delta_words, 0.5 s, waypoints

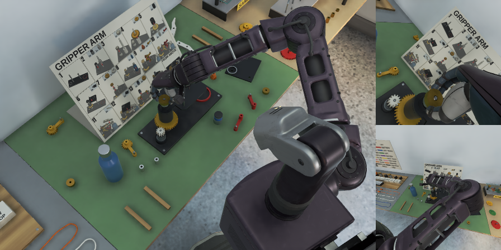R -70 850 620, 1 100 -1, -88 1 48, 28, tips 12 19 104, 21 59 106, 5 60 106, -8 33 51, -17 33 46. Base. Camera 1022, 0 85 53, 100 0 0

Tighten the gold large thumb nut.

R away 1 cw 59 close 15t503512497i498491498m500491497r500501498l500501498 B500500500
